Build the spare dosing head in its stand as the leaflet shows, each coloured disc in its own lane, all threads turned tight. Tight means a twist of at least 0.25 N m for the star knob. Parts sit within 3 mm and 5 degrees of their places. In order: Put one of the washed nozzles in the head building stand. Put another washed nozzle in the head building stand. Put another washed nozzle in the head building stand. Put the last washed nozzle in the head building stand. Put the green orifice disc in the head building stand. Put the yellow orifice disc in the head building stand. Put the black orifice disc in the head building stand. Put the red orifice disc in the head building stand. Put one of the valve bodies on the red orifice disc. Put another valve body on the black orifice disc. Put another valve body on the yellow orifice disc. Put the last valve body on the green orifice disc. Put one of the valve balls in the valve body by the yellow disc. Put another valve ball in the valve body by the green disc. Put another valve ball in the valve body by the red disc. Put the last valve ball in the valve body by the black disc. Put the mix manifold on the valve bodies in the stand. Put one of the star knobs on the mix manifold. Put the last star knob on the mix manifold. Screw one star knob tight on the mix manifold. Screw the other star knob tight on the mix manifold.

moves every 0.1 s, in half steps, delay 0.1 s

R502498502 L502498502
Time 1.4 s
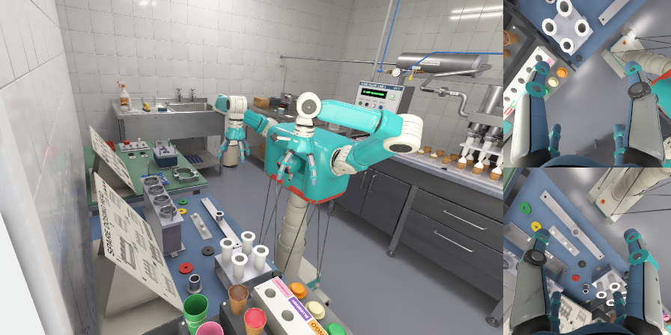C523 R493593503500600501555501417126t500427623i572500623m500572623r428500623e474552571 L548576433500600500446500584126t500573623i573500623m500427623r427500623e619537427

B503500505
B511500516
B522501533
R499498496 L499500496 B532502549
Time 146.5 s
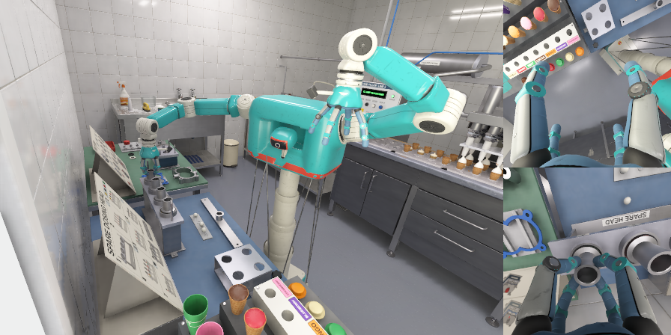C523 R398626517500600500460500408029t500479623i521500623m500522623r478500622e426560582 L564538409500600500423500564126t500573623i573500623m500427623r427500623e629518414

Rt500498500i501500500m500501500r499500500
R502494500t500497500i502500500m500503500r498500500
R502482502t500497499i503500499m500503499r497500499
R502462502t500497500
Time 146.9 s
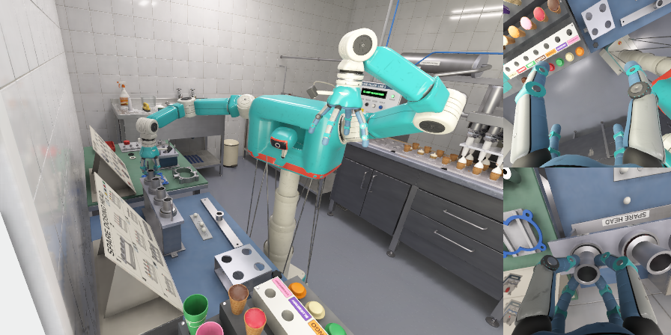C523 R398625517500600500460500408035t500476623i523500624m500525623r475500623e426560583 L564538409500600500423500564126t500573623i573500623m500427623r427500623e629518414

R508440499t500498500i503500500m500502500r498500500
R519422493i503500500m500501500r500500501
R540434483t500499500r500500501
R562464471
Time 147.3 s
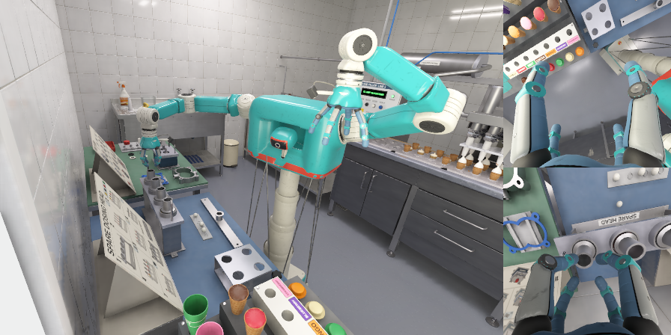C523 R401612515500600499460499408039t500474623i526500623m500526623r474500623e426555583 L564538410500600500423500564126t500573623i573500623m500427623r427500623e629518414

R578498462502498500500
R586526458r499500500
R588546458
R584556459
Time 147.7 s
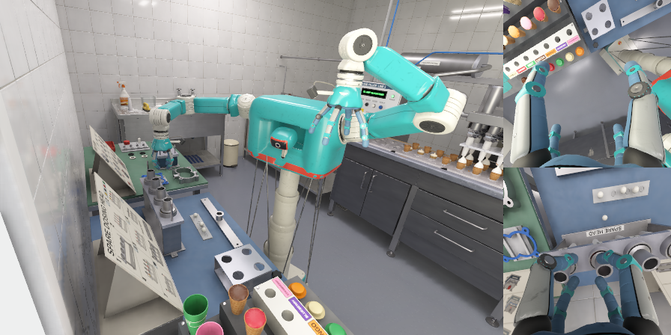C523 R420616505500600500461500408039t500473623i527500623m500526623r474500623e426558577 L564538409500600500423500564126t500573623i573500623m500427623r427500623e629518414

R582558461
R582558461e506536456
R580558461e510538452
R580558459500498500500
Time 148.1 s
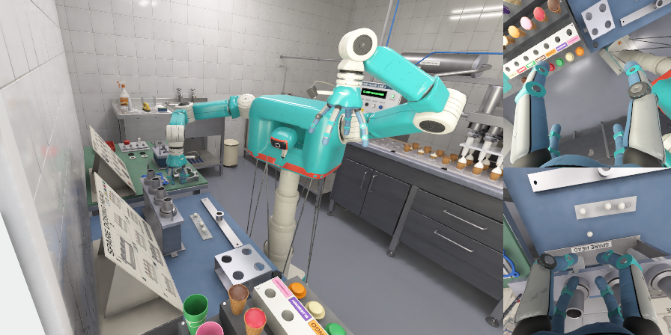C523 R435628497500600500461500408039t500473623i527500623m500526623r473500623e426565570 L564538410500600500423500564126t500573623i573500623m500427623r427500623e629518414

R580560461
R578562462
R575568464
R569572467
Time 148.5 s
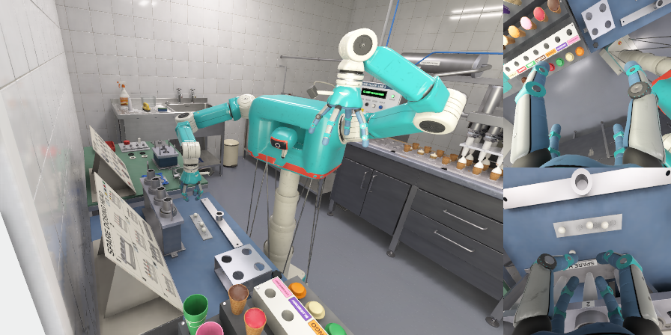C523 R455644487500600500462500407039t500473623i527500623m500526623r473500623e432579555 L564538409500600500423500564126t500573623i573500623m500427623r427500623e629518414

R560578471
R547584477498498500500
R530578487
R513560494
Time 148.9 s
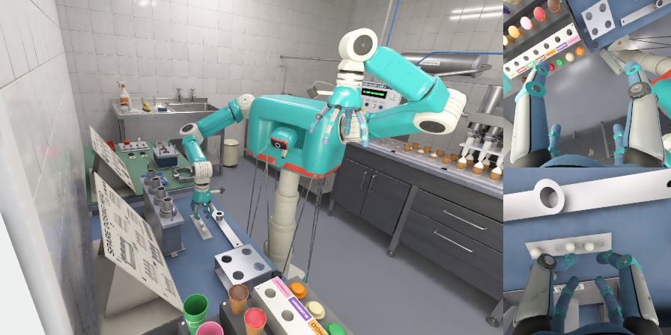C523 R465661482500600500463500407039t500473623i527500623m500526623r473500623e440590548 L564538409500600500423500564126t500573623i573500623m500427623r427500623e629518414

R504538499
R502518502
R500506502
hold
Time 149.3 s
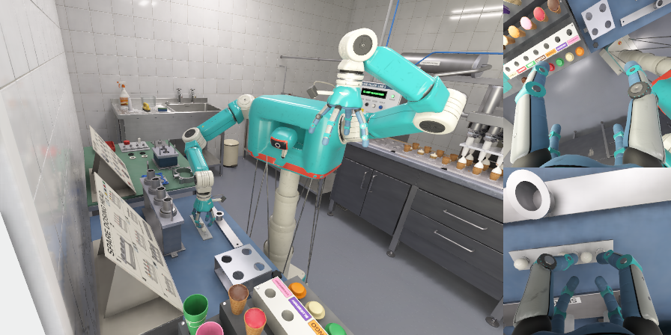C523 R465667482500600500463500407039t500473623i527500623m500526623r473500623e442593547 L564538409500600500423500564126t500573623i573500623m500427623r427500623e629518414

R500498500
hold
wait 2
R503516504t500505500i495500500m500496500r505500500
R505536505
